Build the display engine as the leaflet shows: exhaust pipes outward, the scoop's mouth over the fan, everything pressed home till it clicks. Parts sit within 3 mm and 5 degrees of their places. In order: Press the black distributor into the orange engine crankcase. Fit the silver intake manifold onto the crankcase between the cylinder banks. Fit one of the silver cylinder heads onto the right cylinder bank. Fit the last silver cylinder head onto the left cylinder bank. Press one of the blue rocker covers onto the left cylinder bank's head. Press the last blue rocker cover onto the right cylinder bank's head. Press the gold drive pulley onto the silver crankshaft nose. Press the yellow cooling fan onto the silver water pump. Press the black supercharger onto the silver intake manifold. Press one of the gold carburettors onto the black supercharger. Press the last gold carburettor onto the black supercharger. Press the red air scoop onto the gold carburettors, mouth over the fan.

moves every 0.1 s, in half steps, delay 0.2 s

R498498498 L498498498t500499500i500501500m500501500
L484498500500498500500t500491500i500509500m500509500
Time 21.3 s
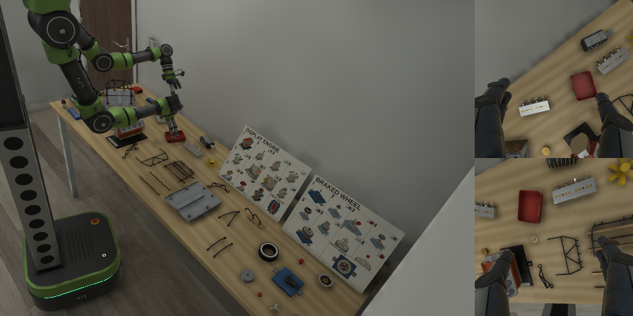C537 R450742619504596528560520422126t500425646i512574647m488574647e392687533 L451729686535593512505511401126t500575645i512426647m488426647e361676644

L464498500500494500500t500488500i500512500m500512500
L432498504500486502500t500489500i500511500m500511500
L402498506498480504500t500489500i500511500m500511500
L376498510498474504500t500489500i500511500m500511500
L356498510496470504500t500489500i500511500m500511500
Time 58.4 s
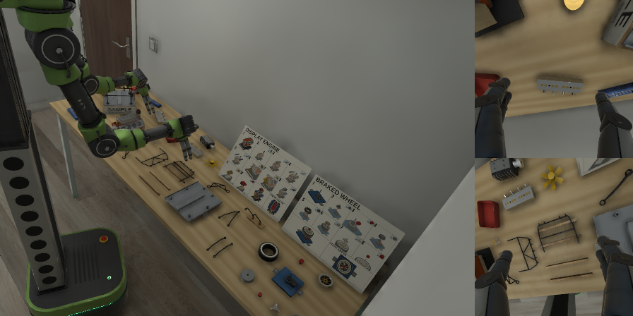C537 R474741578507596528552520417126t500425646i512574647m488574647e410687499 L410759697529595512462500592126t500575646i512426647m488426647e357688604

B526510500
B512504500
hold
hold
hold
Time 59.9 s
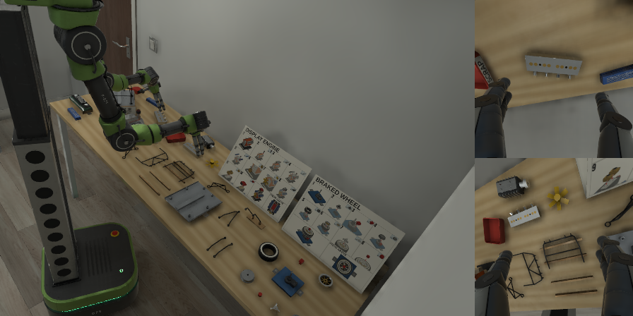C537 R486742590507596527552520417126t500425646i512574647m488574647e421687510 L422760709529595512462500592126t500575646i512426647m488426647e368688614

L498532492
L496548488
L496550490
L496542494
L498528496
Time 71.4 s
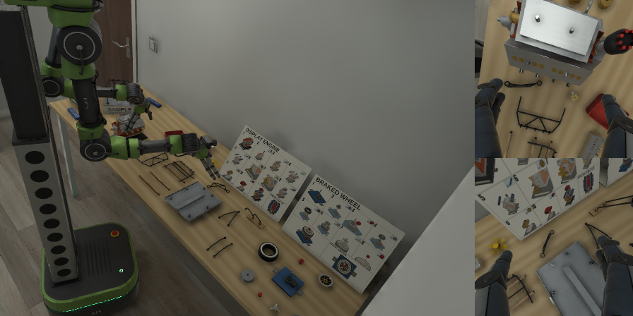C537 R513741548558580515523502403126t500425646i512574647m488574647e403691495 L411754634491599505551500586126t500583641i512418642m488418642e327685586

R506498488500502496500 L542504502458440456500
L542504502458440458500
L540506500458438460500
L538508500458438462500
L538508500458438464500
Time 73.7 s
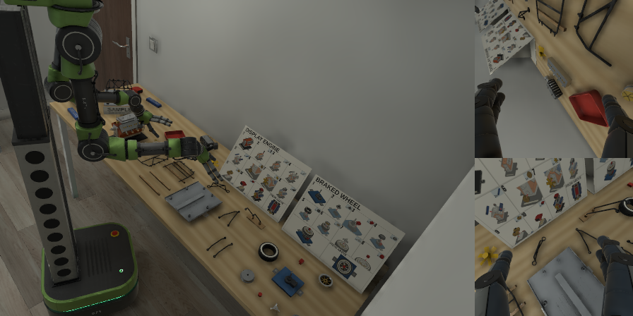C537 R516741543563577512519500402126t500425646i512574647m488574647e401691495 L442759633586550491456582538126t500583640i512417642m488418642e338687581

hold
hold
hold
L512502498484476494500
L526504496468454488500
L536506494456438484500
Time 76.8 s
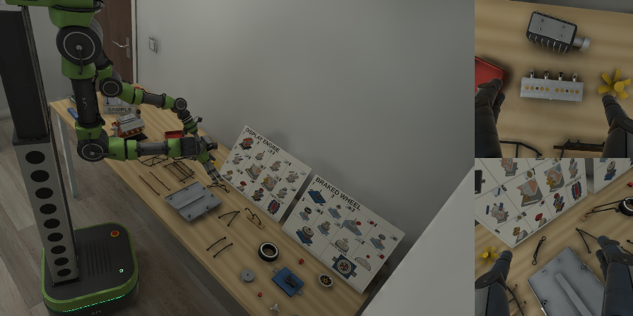C537 R515741543563577512519500402126t500425646i512574647m488574647e401691495 L484771633521595523571501430126t500583640i512417642m488418642e384686606

hold
L498508500498500500500
L498518500
L498530500
L498536500
L498538500
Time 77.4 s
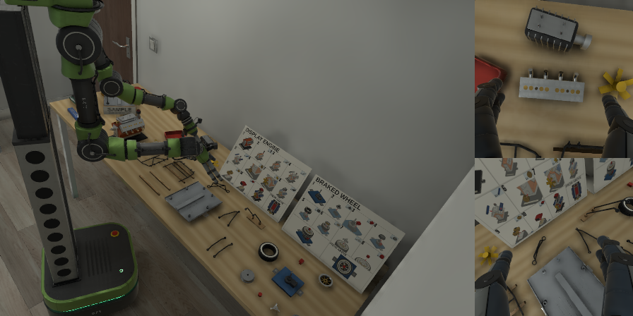C537 R515741543563577512519500402126t500425646i512574647m488574647e401691495 L484773633521595522571500429126t500583640i512417642m488418642e385686606

L498538498
L498532498
L496526498t500498501i500503501m500502501
L498518500t500497501i500504502m500503501
L498512500t500498501i500502501m500502501
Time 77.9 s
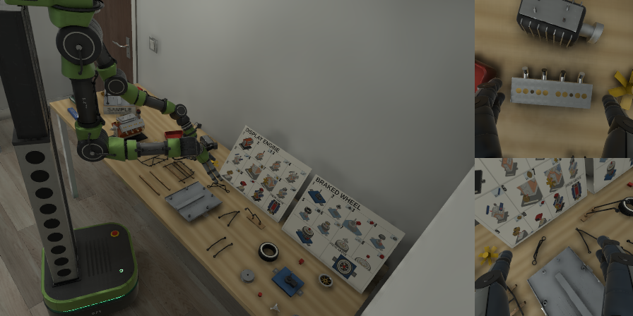C537 R515741543563577512519500402126t500425646i512574647m488574647e401691495 L484782632521595522571500429126t500583640i512417642m488418642e390684608

Lt500498501i500503501m500503501
Lt500492504i500507503m500508503
Lt500484506i500513505m500513505
Lt500502499i500499500m500499500
Lt500500501i500503501m500499500
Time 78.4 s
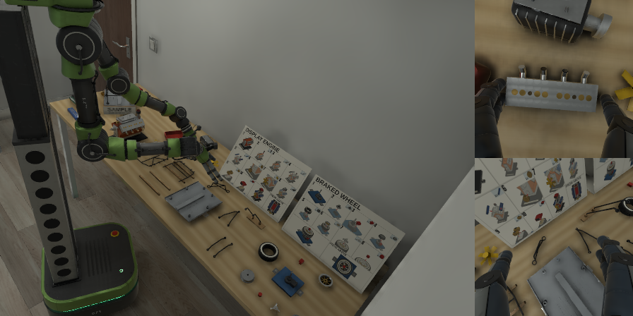C537 R515741543563577512519500402126t500425646i512574647m488574647e401691495 L484784633521595522571500429126t500577644i512424644m488424644e392683609

Lt500492503i500507503m500509503
Lt500484505i500513504m500514504
Lt500479505i500517505m500518505
Lt500478506i500519505m500518505
Lt500480505i500517504
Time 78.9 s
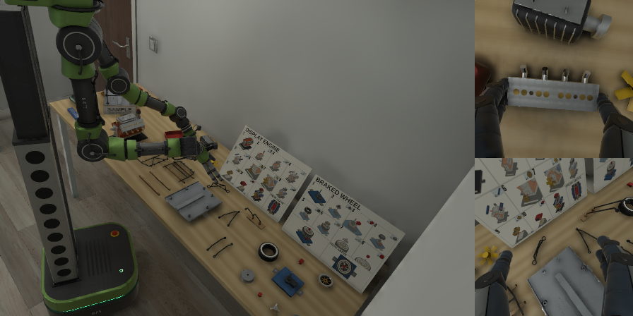C537 R515741543563577512519500402126t500425646i512574647m488574647e401691495 L484784633522595522571500429126t500573645i512427646m488427646e392683609

L498494500t500482505i500516504m500516504
L498486500t500483505i500515504m500515504
L498476500t500484505i500514504m500514504
L498466500i500513504m500513504
L498460498t500485505
L498456500
L498462498
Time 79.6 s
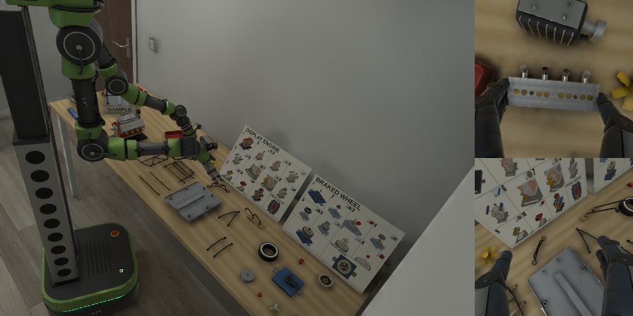C537 R515741543563577512519500402126t500425646i512574647m488574647e401691495 L484780633522595522571500429126t500574645i512428646m488427646e388685607

L498470500t500482505i500514504m500515504
Lt500480505i500515504
Li500516504m500516504
L498496500
Lt500482504
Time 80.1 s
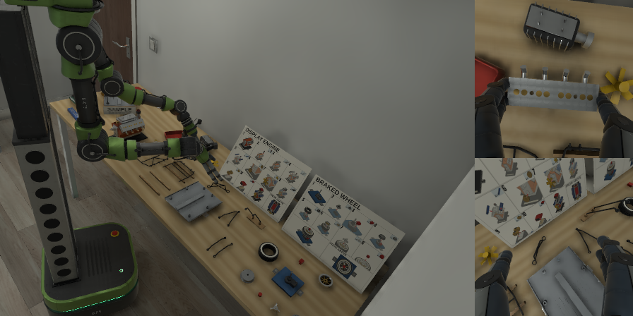C537 R515741543563577512519500402126t500425646i512574647m488574647e401691495 L484774633521595522571500429126t500573645i512428646m488427646e385686606

hold
L498496500t500487504i500511503m500511503
L492482502498498498500t500496502i500503501m500503501
L482462504496494500500t500497501i500503500
L462434510490484500500t500496501
L444412514486476500500t500495502i500503501m500505502
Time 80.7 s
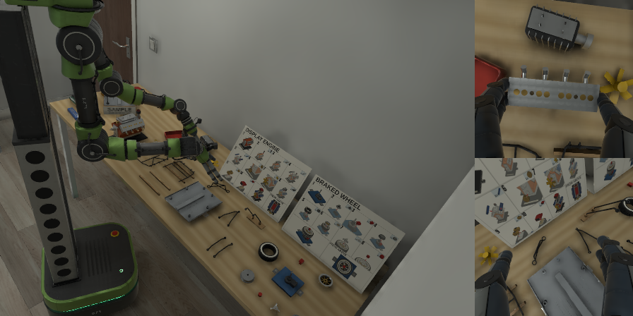C537 R515741543563577512519500402126t500425646i512574647m488574647e401691495 L484772633522595521571500430126t500575644i512427646m488427645e384686606

L426394520482466500500t500491503i500506502m500507502
L416384524480460500500t500488504i500509503m500510503
L408380528478454502500t500490504i500508503m500509503
L402382530476450502500m500508503
L394390532474450502500t500492503i500506503
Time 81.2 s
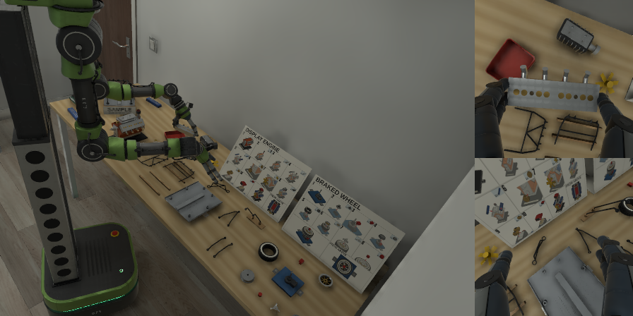C537 R515741543563577513519500402126t500425646i512574647m488574647e401691495 L468749637518598513587491451126t500574644i512428646m488427645e365690600

L384402532472448502500t500490503i500508503m500509503
L372420536472448502500t500486504i500511503m500512503
L364438538472446502500t500483505i500514504m500515504
L356460540472446502500
L352480542472446502500t500485505i500513504m500514504
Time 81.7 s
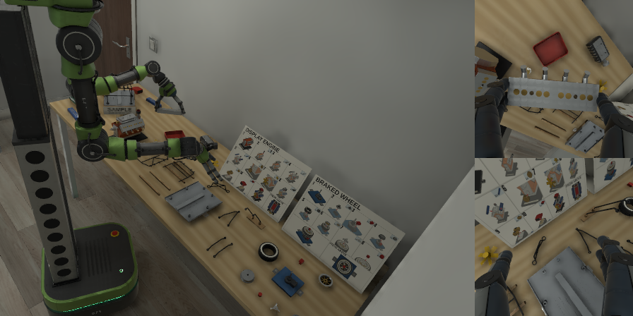C537 R515741543563577513519500402126t500425646i512574647m488574647e401691495 L445730644515599500598485485126t500574645i512428646m488427645e354691594

L350500542472446502500t500486504i500512503m500513504
L350514542474446502500i500511503m500512504
L352530542474448502500
L354542540474450502500
L358556540474452504500
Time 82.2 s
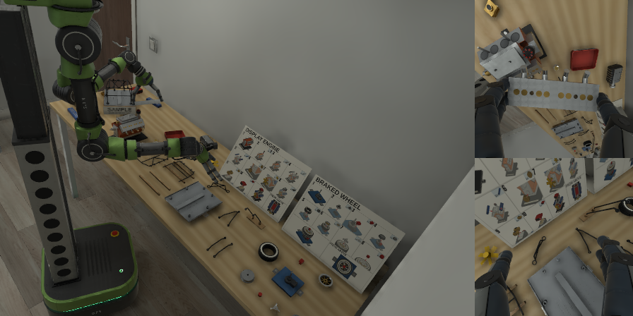C537 R515741543563577513519500402126t500425646i512574647m488574647e401691495 L410729653518597485594487532126t500574645i512428646m488427646e349688578

L364568538476454504500
L374580532478456502500t500487504
L388586522480462502500t500488504
L422578508486472502500
L458562498492482502500
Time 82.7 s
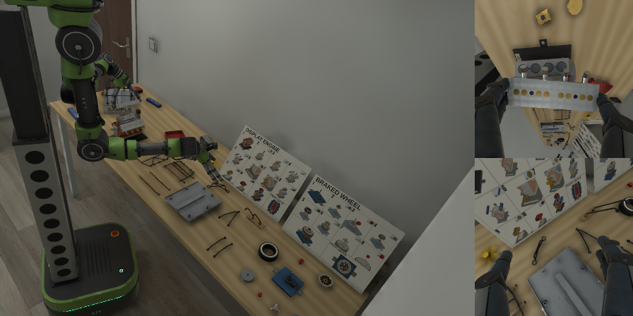C537 R515741543563577512519500402126t500425646i512574647m488574647e401691495 L382743661525593474577497564126t500574645i512428646m488427646e358689578

L488544492
L500528490498496502500t500486504
L504514492
L502506494500500502500
hold
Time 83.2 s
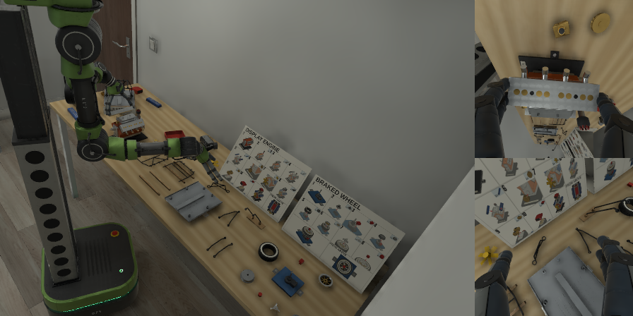C537 R515741543563577512519500402126t500425646i512574647m488574647e401691495 L378753660527592472572500570126t500574645i512428646m488427646e359689578

hold
L498500498
hold
Lt500488504i500510503m500511503
hold
L500500496
L502502492502498500500
L504502492
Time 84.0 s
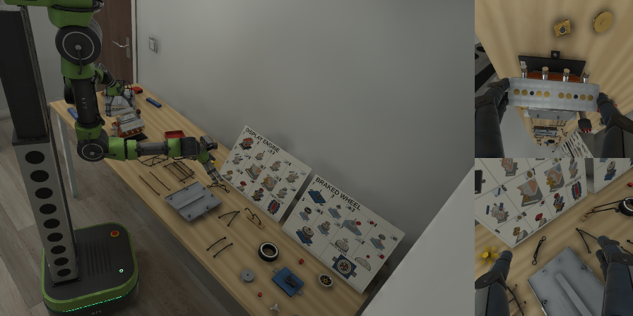C537 R515741543563577512519500402126t500425646i512574647m488574647e401691495 L378753659526593472572501570126t500574645i512428646m488428646e359689577

L502502494
L502502496500500500500
L502504496
L504508494
L504512490
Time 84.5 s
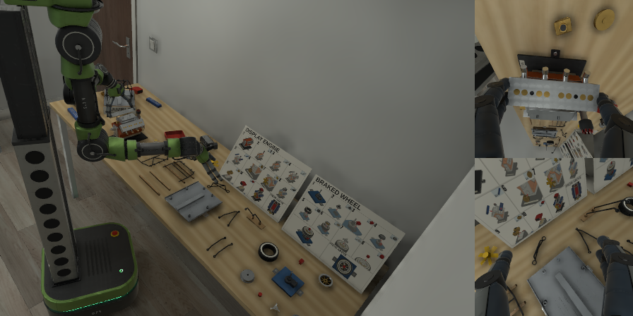C537 R515741543563577512519500402126t500425646i512574647m488574647e401691495 L379754658526593473571500570126t500574645i512428646m488428646e359688576

L508516486m500510503
L510520484
L512524482
L512520488
L510516490
